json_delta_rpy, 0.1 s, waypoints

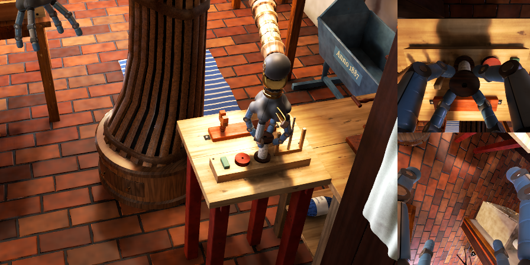R 570 44 329, 9 39 -92, 84 47 28, 195, tips 0 -110 179, 109 0 179, 0 109 179, -109 0 179. L 328 789 132, 0 0 -100, 99 14 0, 52, tips 0 37 178, 35 0 178, 0 -34 178, -37 0 178. Camera 1533 1362 1312, -61 -43 -67, -60 80 4

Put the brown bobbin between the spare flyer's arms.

{"right": {"position": {"x": 0.3, "y": 0.4, "z": -0.1}, "rotation": {"roll": 0.0, "pitch": 0.0, "yaw": -0.2}}, "left": {"position": {"x": 0.6, "y": -0.1, "z": 5.1}, "grip": 0.18, "thumb": {"thumb_x": 0.0, "thumb_y": -16.1, "thumb_z": -5.9}, "index": {"index_x": -22.9, "index_y": 0.0, "index_z": -9.9}, "middle": {"middle_x": 0.1, "middle_y": 20.8, "middle_z": -9.6}, "ring": {"ring_x": 22.6, "ring_y": 0.1, "ring_z": -9.7}}}
